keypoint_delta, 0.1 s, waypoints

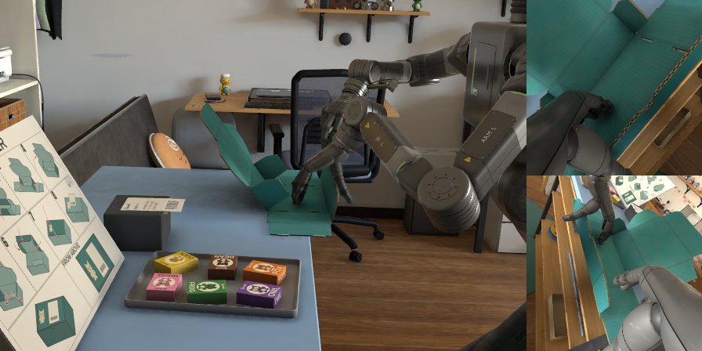R 212 387 1683, -10 99 -10, -62 -14 -77, 96, tips 15 -13 123, 24 106 124, 7 106 126, -10 40 66, -22 39 60. L 152 457 1427, 9 100 -3, 94 -10 -31, 96, tips 14 14 121, 21 -105 124, 4 -104 126, -12 -107 122, -28 -102 104. Base. Camera 1341, 1 27 96, 100 -3 0

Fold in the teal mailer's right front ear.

R522537504501501495499497497t500500500i501501500m500500500r500500500l500500500 L495514500510493498511504497t500502500i500499500m501483497r500500500l499498499 B500500500
